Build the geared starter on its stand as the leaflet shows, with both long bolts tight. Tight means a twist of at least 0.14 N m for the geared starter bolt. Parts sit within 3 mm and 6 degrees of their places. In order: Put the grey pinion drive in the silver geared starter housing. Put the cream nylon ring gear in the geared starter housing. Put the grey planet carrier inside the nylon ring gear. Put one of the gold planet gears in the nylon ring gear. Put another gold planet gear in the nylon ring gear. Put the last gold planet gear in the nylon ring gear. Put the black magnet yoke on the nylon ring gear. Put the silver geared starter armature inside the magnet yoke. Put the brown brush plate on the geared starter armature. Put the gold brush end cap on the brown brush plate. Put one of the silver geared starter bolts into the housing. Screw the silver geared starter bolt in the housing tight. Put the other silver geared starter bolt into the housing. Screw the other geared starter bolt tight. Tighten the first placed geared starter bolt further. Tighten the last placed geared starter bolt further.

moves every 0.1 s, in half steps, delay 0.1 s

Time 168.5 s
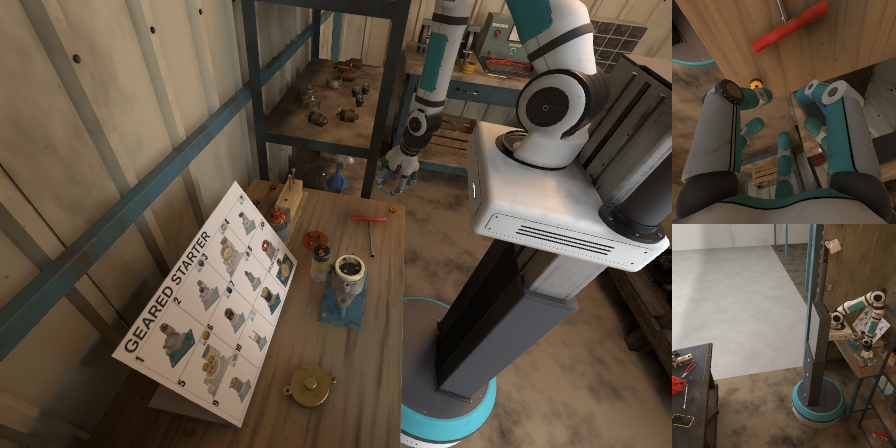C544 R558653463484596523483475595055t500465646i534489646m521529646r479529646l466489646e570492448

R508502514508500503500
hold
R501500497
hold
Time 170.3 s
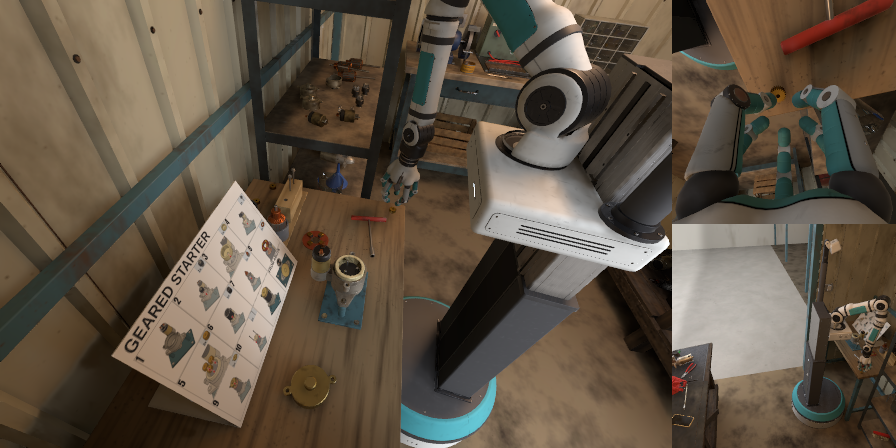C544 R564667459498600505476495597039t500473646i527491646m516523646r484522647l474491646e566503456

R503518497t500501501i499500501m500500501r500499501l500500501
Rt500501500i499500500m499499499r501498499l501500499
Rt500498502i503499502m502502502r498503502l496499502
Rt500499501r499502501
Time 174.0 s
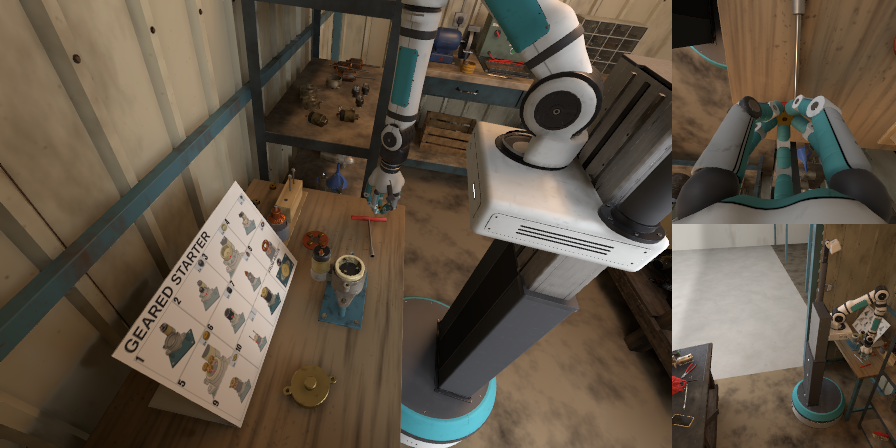C544 R546658434500600501444500583017t500485647i515495646m510514647r490514647l485495646e552495433

R483482470
R490486485
R490488487
R492490486
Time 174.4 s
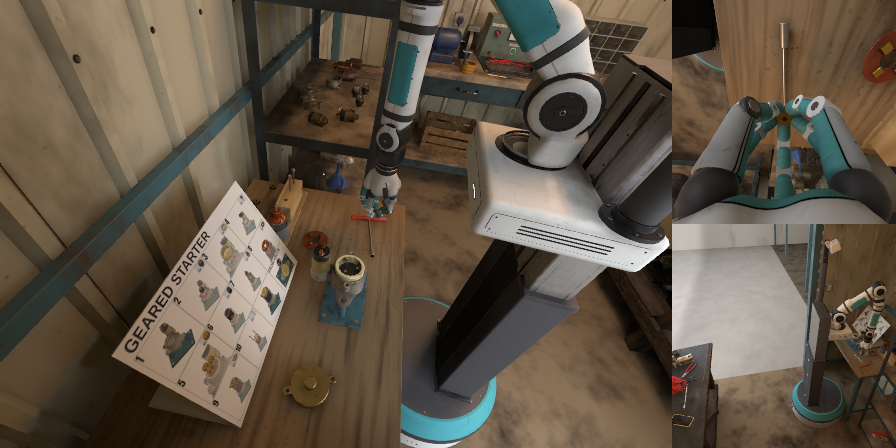C544 R542655427500600501444500583017t500485647i515495646m510514647r490514647l485495646e550491423

R491490484498500501500m495491495r507493495l508504495
R491490484
R491490484
R493490483
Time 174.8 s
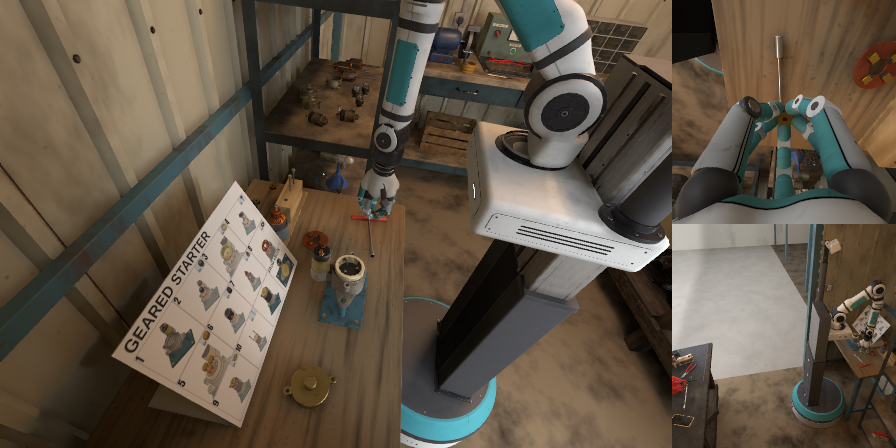C544 R540653423500600500444500583017t500485647i515495646m510514647r490514647l485496646e550490420

R493490483500498500500
R491488482
R479476454
R466464421502498499500
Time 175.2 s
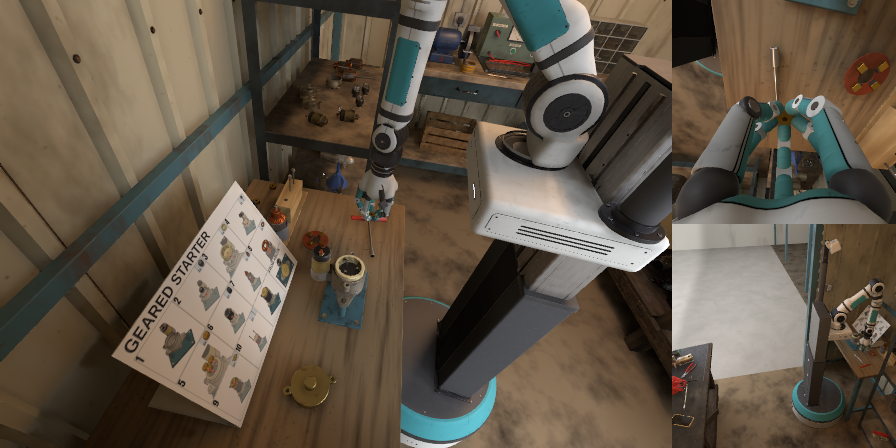C544 R538651419500600500443500582017t500485647i515495646m510514647r490514647l485496646e550488416

R463460403
R464458396500498500500
R470462394498498501500
R474466394
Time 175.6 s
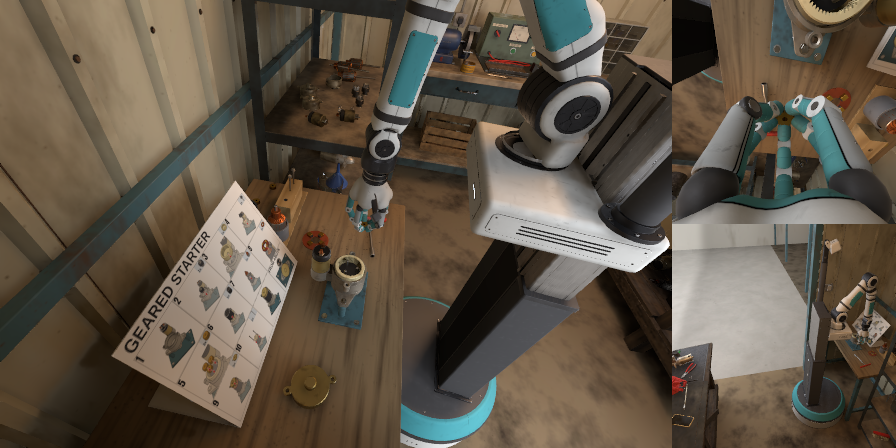C544 R530643398500600501441499581017t500485647i515495646m510514647r490514647l485496646e553482399

R478470392497498499500
R482476393497498499500
R491492409
R495506431498498501500
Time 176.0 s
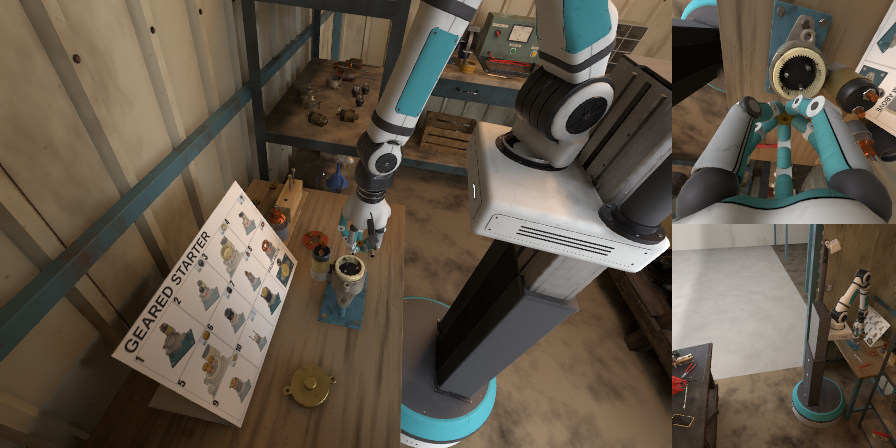C544 R524637375500600501440499580017t500485647i515495646m510514647r490514647l485496646e558479384

R500510463
R502504488
hold
hold
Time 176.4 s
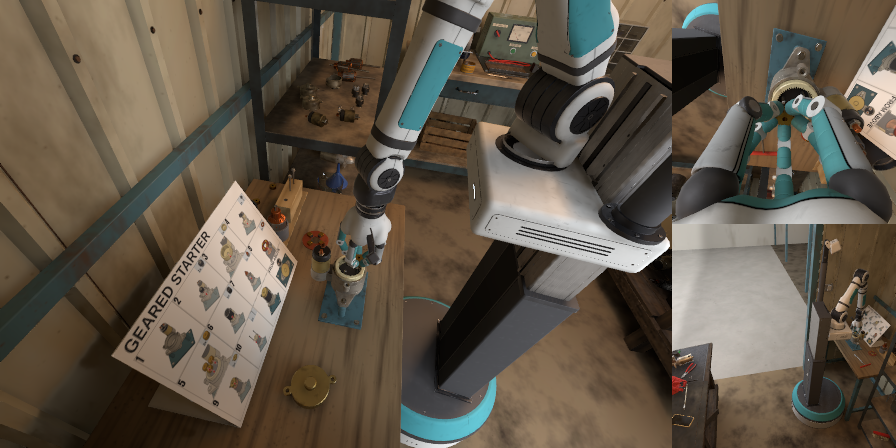C544 R524639368500600501439500579017t500485647i515495646m510514647r490514647l485496646e557481378

Rt500507496i491502496r506492495l508502496
hold
hold
R503498503
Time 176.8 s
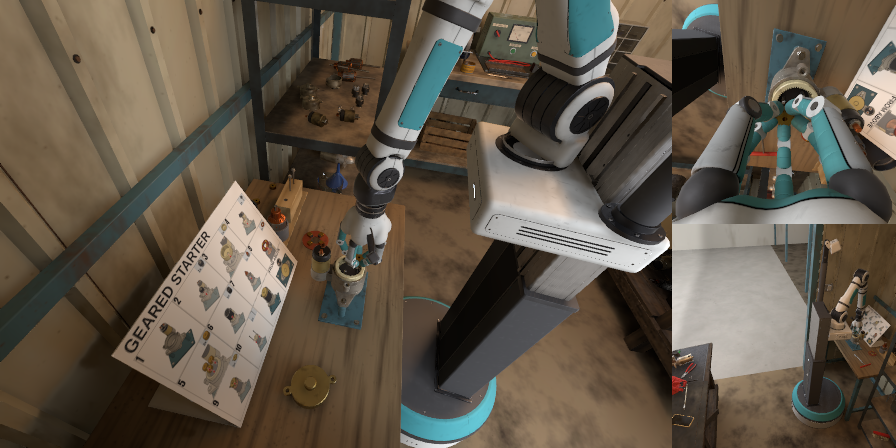C544 R524639368500600500439500579017t500485647i515495647m510514647r490514646l485495646e557481378

hold
hold
hold
R503512501
R502524499
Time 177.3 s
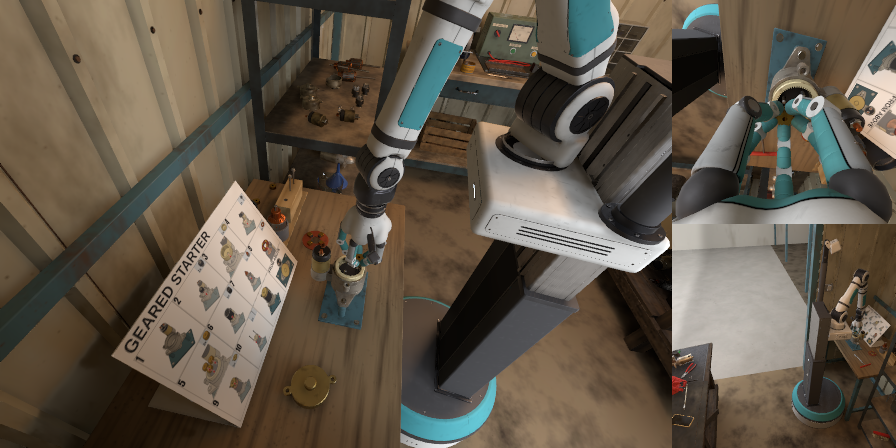C544 R524639368500600500439500580017t500485647i515495647m510514647r490514646l485495646e558481379

R502526499
R502522499
R504516500
R503508501
